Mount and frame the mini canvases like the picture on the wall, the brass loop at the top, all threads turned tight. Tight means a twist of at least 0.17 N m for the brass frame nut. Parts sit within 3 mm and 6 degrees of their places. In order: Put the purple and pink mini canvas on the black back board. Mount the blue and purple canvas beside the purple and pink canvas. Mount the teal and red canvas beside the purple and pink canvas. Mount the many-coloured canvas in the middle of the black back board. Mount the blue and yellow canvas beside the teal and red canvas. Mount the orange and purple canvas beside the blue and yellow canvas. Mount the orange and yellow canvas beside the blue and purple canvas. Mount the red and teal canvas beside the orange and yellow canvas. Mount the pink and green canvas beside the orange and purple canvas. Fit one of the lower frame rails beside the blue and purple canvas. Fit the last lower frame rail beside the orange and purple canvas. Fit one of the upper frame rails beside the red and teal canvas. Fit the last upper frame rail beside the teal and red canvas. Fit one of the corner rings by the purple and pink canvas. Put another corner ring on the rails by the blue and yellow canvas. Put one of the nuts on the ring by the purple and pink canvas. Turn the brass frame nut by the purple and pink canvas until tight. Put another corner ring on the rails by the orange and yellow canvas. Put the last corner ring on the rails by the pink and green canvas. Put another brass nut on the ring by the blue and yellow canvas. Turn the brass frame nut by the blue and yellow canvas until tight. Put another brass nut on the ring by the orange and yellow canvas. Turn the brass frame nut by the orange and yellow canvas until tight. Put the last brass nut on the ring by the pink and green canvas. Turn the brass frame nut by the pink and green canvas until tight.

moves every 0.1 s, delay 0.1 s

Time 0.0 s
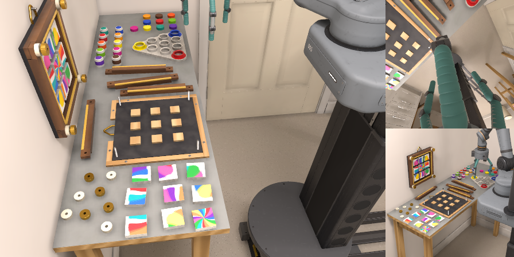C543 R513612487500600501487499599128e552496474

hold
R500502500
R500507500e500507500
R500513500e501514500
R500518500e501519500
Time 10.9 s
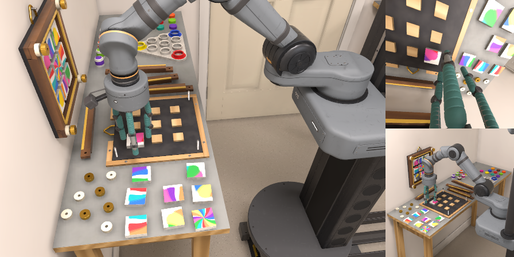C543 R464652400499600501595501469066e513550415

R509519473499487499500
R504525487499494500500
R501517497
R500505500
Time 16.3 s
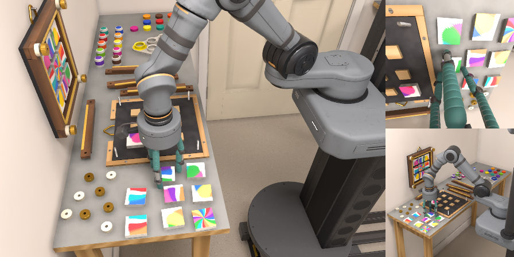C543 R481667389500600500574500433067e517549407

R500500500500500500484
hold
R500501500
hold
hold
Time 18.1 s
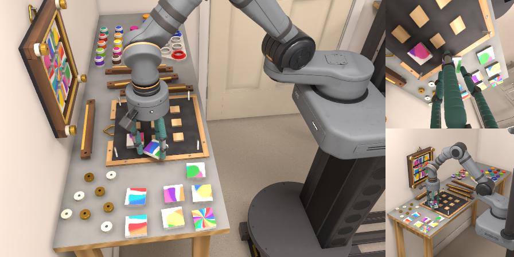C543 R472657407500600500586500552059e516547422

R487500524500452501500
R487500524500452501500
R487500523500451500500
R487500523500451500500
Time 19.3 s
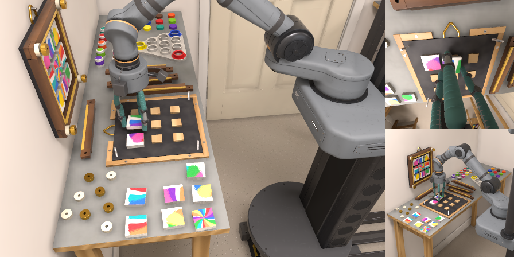C543 R458661434500600500424500565059e508556440

hold
hold
R500500500500499500500
R500503500
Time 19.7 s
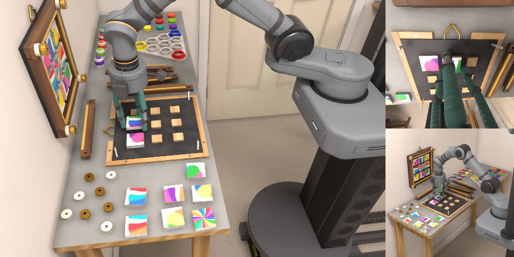C543 R457661434499600500423499563059e508556440

R501505500
R501505500501500500500
R500504501
R500504500
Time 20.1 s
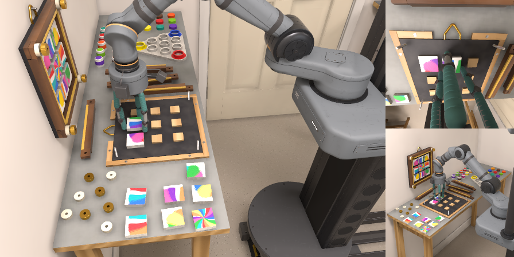C543 R458662435499600501422499563059e507557440

R500504500
R500504500
R500504500
hold
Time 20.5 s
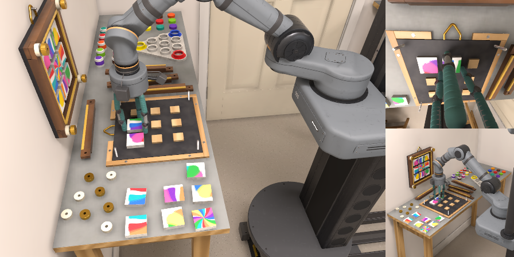C543 R458664435499600501422499563059e507558440

hold
R500502500500500500510
R500502500500500500505
hold
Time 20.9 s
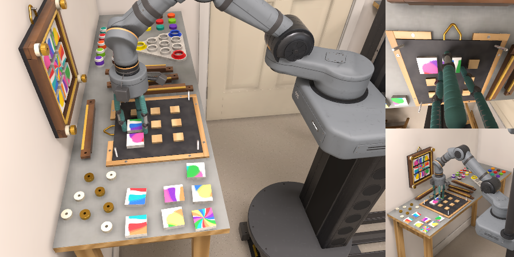C543 R458665435500600501422499563061e507558440

hold
hold
hold
R500485499
R501470495500502500500
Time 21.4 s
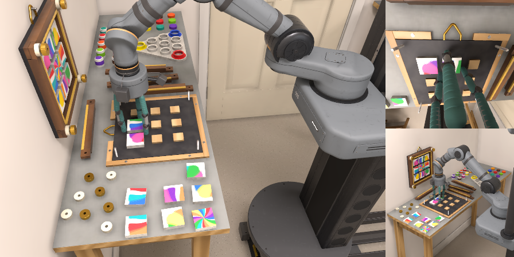C543 R458663434500600501422499563064e508557440

R502468480500510500500
R504476463500519499500e508492480
R505487450500525499500e505497473
R506496444500529500500
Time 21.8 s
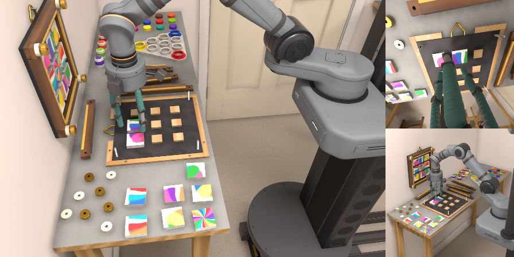C543 R459652420500600501440499580064e511552432

R506500441500531500500
R506501440500531500503
R507501440500531500500
R507501441499531500500
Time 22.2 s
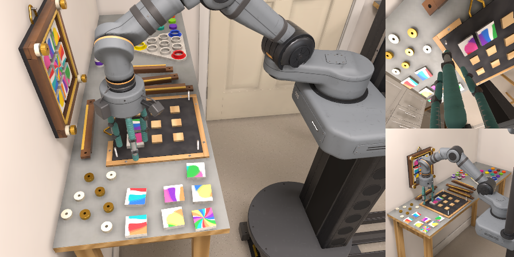C543 R461652394500600501483499599067e511554415

R506503444499530500500
R505508449500527500500
R504518465500519500500
R501526483499509501500
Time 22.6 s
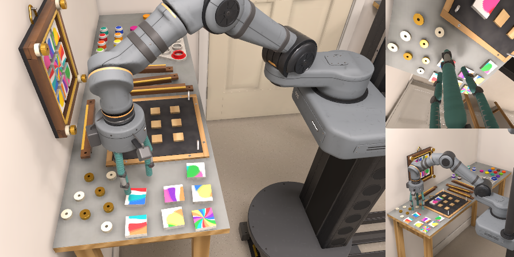C543 R464656373500600502522498598067e511559400

R500519496499503501500
hold
hold
hold
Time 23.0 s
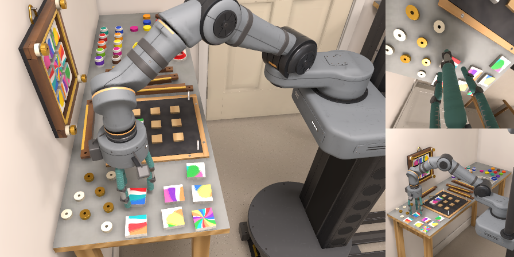C543 R464661372500600501525499597067e510561399

R498504501
R498509502
R498512501
R500511501
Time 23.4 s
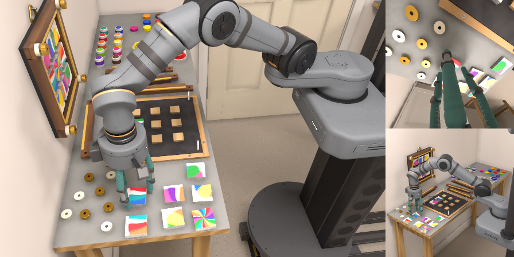C543 R463664372500600501525499597067e509563399

R500508500
R500505500
hold
hold
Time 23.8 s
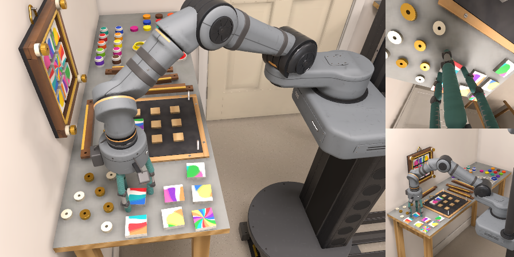C543 R463666372500600501525500597067e508564398

R500500500500500499484
hold
R500501500
hold
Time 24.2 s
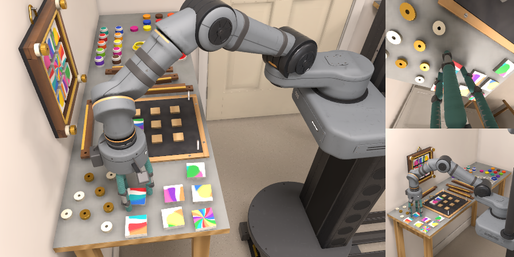C543 R463667372500600501524499597059e508565398

hold
hold
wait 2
R500485502500498500490
R501471507500493500500
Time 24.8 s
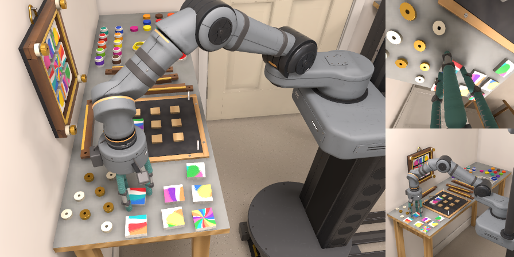C543 R463664372500600500523499597059e508563399

R505475524500477500500
R509488540500461500500
R509496547500454500500
R509499548500452499500
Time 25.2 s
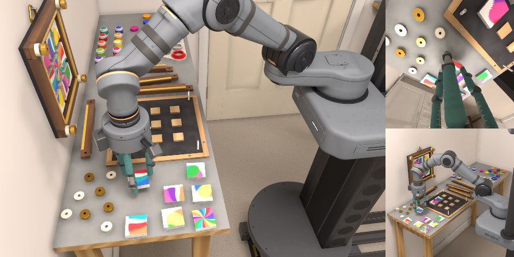C543 R466657384499600500482499598059e513554411

R510501547501451499500
R510501548501451499500
R510500548500451499500
R509501546500453499500
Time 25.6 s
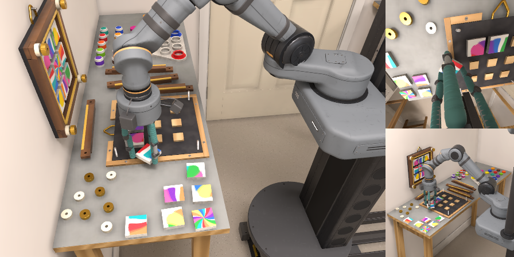C543 R470657405500600501420499560059e516549425

R508507537500462500500
R505511527501473500500
R503509514501485500500
hold
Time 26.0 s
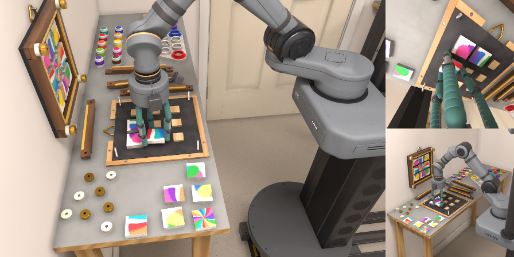C543 R473660420500600501401500514059e517549433

hold
hold
R499500500
R499502500
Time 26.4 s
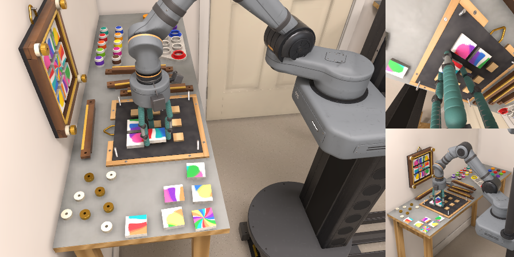C543 R473661420500600501401500512059e517549433

R499504500501501500500
R500504500
R500504500
R500504500e499505502
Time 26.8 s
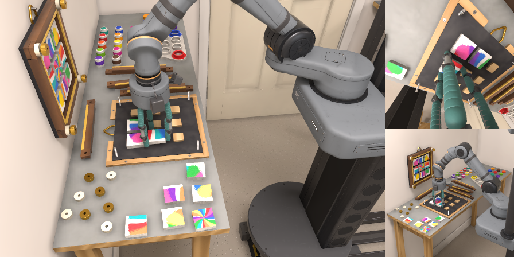C543 R473662420500600502401499513059e516550432

R500504500
R500504501
R500503500
hold
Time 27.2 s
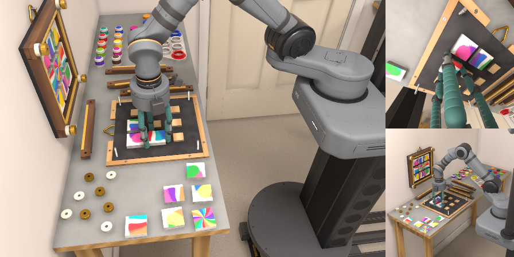C543 R473664421500600502401499513059e516551433

hold
hold
R500500500500500500510
R500500500500500500505
hold
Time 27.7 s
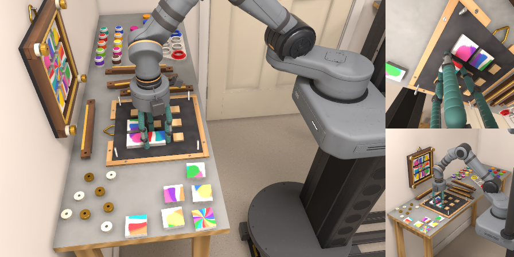C543 R473664420500600502401499513061e516551433

hold
hold
hold
R500486499500499500500
R502472496500498499500
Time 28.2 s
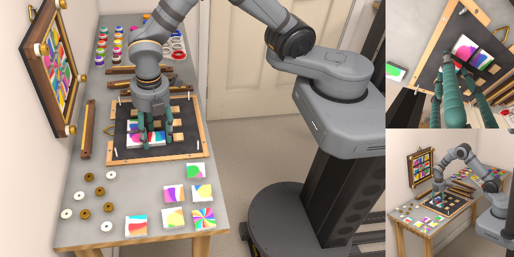C543 R473662420500600502401499512064e517550433

R510470483500492499500
R518478469500485500500
R524488457500479500500
R526496452500476499500
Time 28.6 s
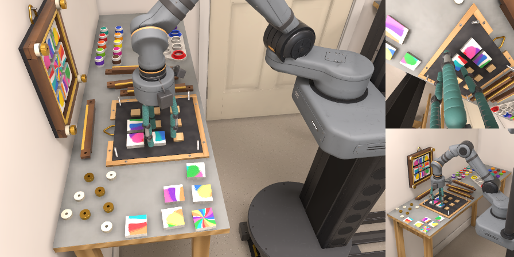C543 R480652408499600501400499492064e524544428

R527500450500475499500
R528501450500475499500
R529500451500475499500
R528500450499475500500
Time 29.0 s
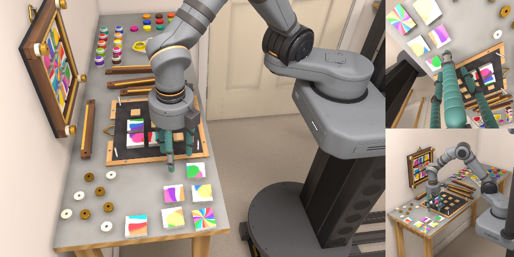C543 R492652386500600502411501455064e529543415

R528500450499475500500
R528500451499476499503
R526504453499477499500
R524509457500478499500
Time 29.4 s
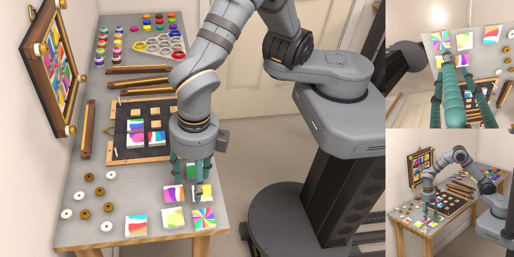C543 R505653362500600501437501423067e534544401

R516518471500486500500
R507525487499494500500
R501518498
R499506501499500500500
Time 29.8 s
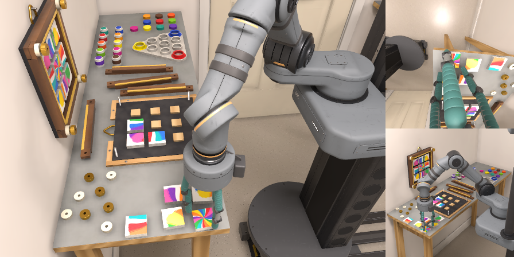C543 R508661356500600501444501417067e534549393

hold
hold
R499502499
R498503499
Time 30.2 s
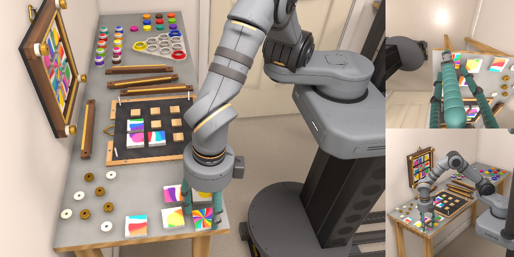C543 R508661356500600501444501417067e533549393

R498505499
R499506500
R500508500
R500510500
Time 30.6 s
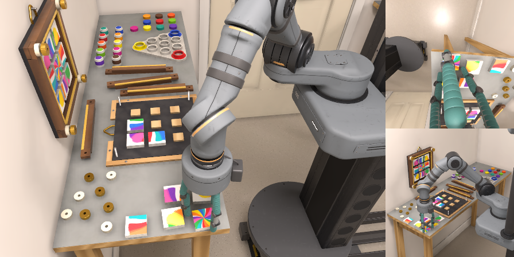C543 R507664356500600501444501417067e532551392

R500508500500500501500
R500505500
hold
hold
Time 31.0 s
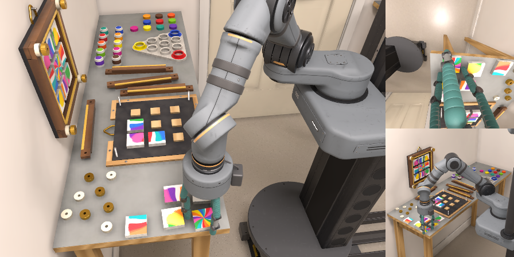C543 R507666356499600501444500417067e532552391

R500500500500500500484
hold
hold
hold
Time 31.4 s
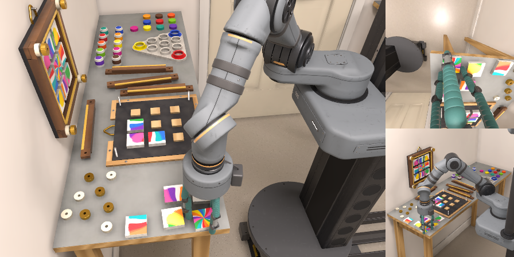C543 R507666356499600501444500417059e532552391

hold
hold
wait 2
R499485502500502500500
R497471507500508500500
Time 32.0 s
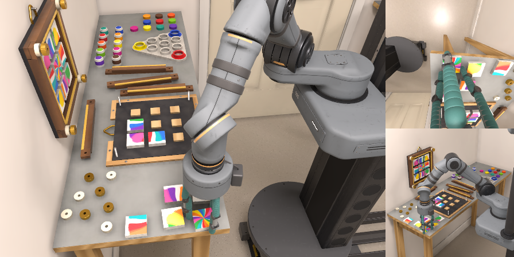C543 R508666356499600501444500417059e533551392

R491476521500524500500
R485489535500540499500
R480497541499547499500
R479499542500549500500e492498530
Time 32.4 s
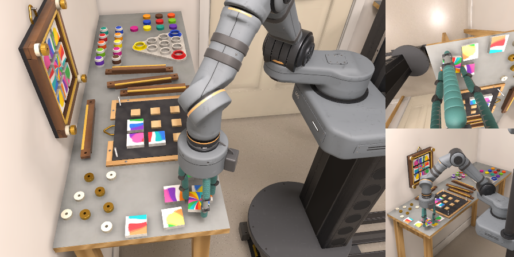C543 R503657367500600500414500449059e532545403

R481500542501549500500
R481500542501548500500
R480500542500548500500
R480500542500549500500
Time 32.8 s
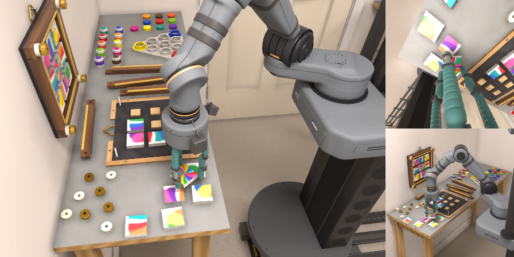C543 R494657386500600501402500520059e528545416

R481500542500549501500
R481500541501548501500
R480500542501548500500
R480500542500549500500
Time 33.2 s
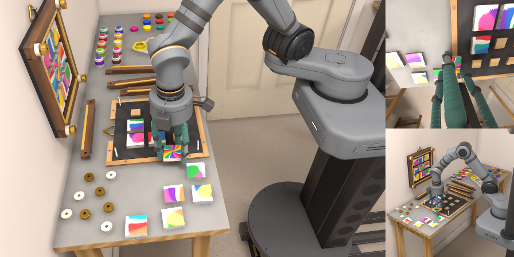C543 R486657404500600501442499581059e524544426

R480500542500549500500
R480500542501548501500
R480500541501548501500
R481501539500547500500
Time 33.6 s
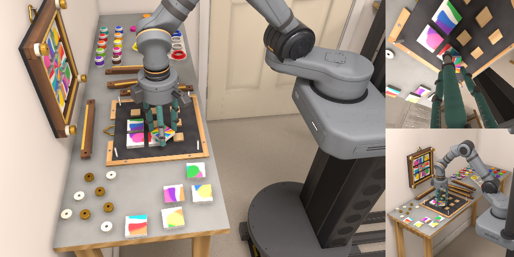C543 R477657423500600501513499599059e520545436

R485507533500539500500
R489512525501528501500
R494509513501515501500
hold
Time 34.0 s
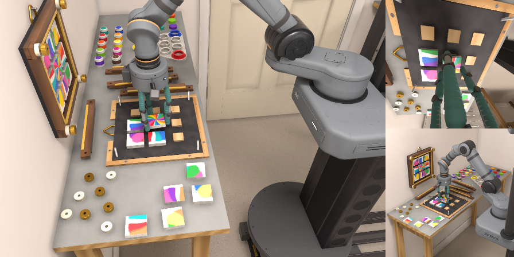C543 R471661436500600501561499579059e516548442

hold
hold
hold
R501502499
